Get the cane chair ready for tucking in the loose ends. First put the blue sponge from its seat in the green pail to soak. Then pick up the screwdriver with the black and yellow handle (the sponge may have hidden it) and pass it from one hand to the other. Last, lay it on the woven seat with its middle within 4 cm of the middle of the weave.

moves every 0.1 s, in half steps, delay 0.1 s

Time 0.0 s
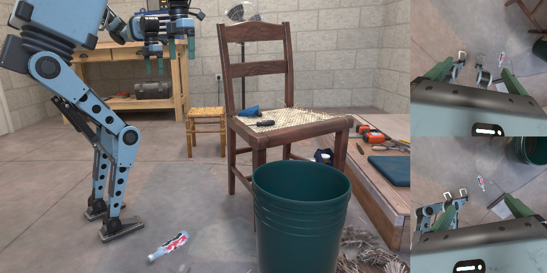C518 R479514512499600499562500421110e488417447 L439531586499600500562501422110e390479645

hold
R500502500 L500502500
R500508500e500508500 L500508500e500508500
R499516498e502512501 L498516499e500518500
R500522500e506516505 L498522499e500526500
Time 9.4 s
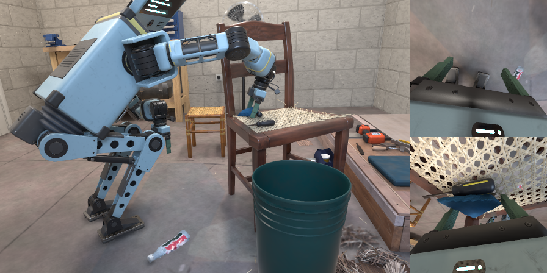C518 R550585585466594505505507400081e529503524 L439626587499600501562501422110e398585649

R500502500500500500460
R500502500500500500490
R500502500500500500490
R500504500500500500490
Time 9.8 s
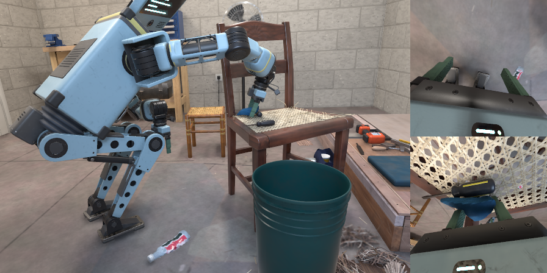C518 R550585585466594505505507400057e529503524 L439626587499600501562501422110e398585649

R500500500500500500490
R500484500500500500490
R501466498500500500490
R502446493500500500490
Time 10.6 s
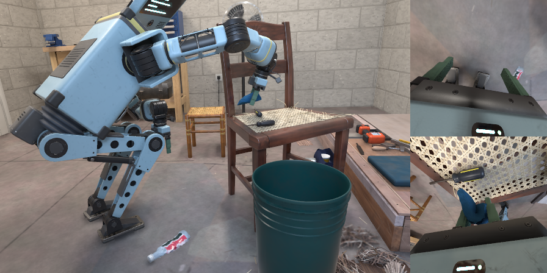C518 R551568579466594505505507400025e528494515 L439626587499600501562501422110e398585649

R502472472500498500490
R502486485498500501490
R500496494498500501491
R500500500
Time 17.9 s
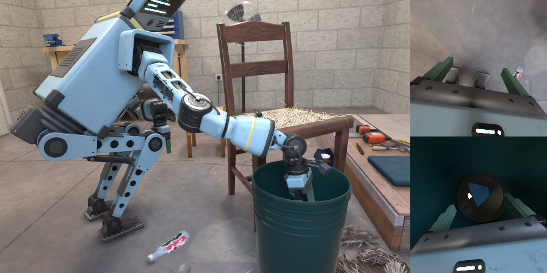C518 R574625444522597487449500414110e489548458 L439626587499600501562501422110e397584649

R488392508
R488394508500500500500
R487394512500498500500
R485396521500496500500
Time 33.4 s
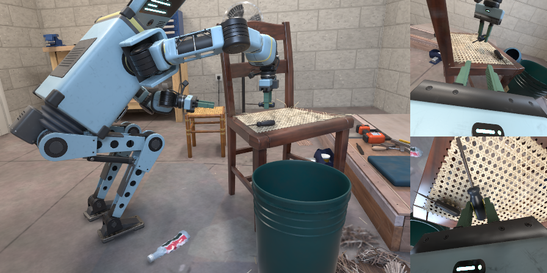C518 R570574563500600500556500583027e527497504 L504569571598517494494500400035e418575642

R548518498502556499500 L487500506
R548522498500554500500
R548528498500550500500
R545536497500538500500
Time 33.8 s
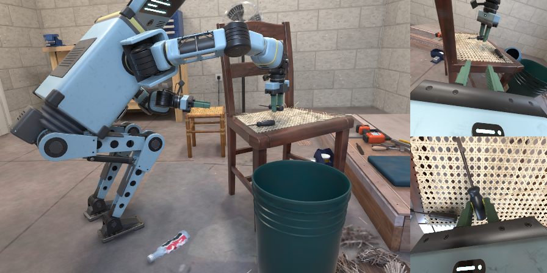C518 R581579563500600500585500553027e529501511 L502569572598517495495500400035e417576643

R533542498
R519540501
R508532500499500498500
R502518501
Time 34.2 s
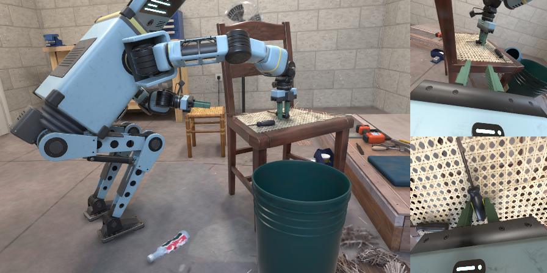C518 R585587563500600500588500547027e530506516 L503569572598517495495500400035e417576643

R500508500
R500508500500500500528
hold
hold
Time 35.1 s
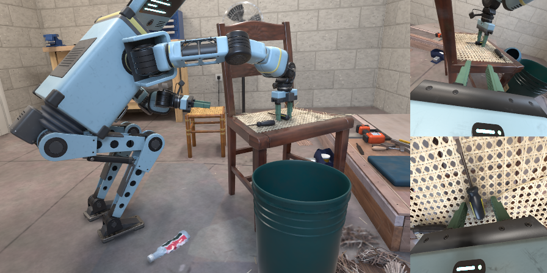C518 R586587563500600500588500547055e530506517 L503569572598517495495500400035e417576643

R495450497
R488424493
R470420482
R445430469
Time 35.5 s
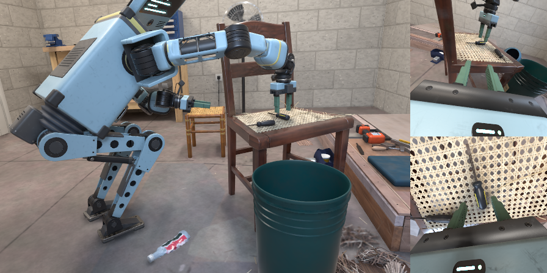C518 R582574561500600500588500547055e528498510 L503569572598517495495500400035e417576643

R425442460
R418450456
R418454458
R420458457e466504416
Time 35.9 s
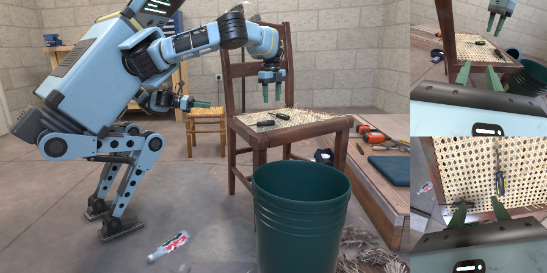C518 R566562552501600500588499547055e522492490 L503569572598517495495500400035e417576643

R433464464
R452474473
R471484486500500500500
R488494493
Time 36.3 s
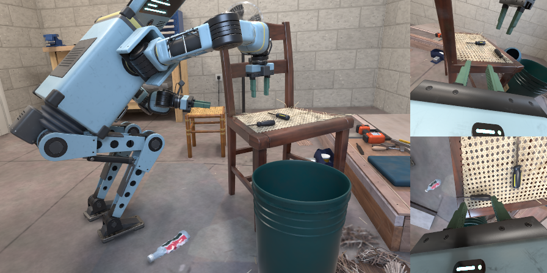C518 R555556546501600500588499547055e517494479 L503569572598517495495500400035e417576643

hold
hold
hold
hold
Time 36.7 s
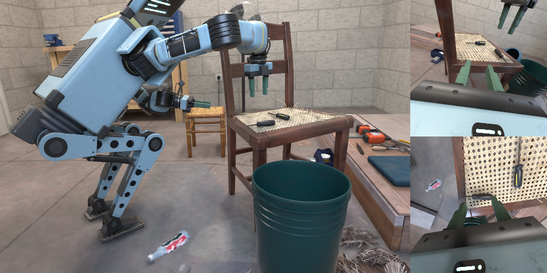C518 R554556546501600500588499547055e516494479 L503569572598517495495500400035e417576643

hold
hold
hold
hold
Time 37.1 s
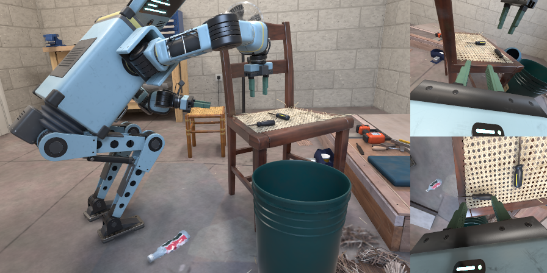C518 R554556546501600500588499547055e517494479 L503569572598517495495500400035e417576643

hold
hold
hold
hold
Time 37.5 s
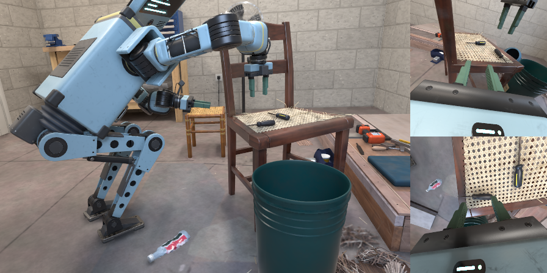C518 R554556546501600500588499547055e517494479 L503569572598517495495500400035e417576643

done
